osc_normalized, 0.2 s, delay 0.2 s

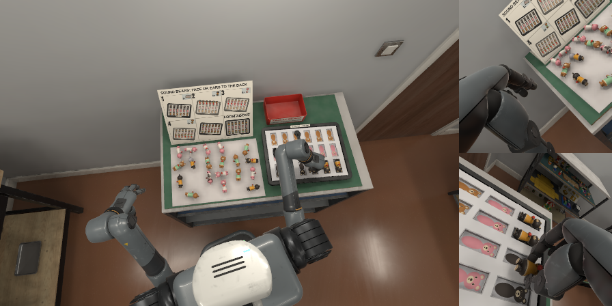R 324 -494 985, 0 1 -100, -52 -86 -1, 6, tips 16 31 123, 25 62 124, 6 45 63, -14 43 57. L 420 250 1111, 0 -1 -100, -89 45 0, 96, tips 17 13 122, 29 -106 123, 6 -107 125, -18 -107 121. Base. Camera 129 -19 2093, 33 -13 -93, -39 -92 -1

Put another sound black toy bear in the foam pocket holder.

[-0.010, -0.031, -0.019, 0.000, 0.000, 0.000, 1.00, 0.000, 0.000, 0.000, 0.000, 0.000, 0.000, 0.000, 0.000, 0.000, 0.000, 0.000, 0.000, 0.000, 0.000, 0.000, 0.000, 0.000, 0.000, -1.00, 0.000, 0.000, 0.000, 0.000, 0.000, 0.000, 0.000, 0.000, 0.000, 0.000, 0.000, 0.000, 0.000, 0.000, 0.000]
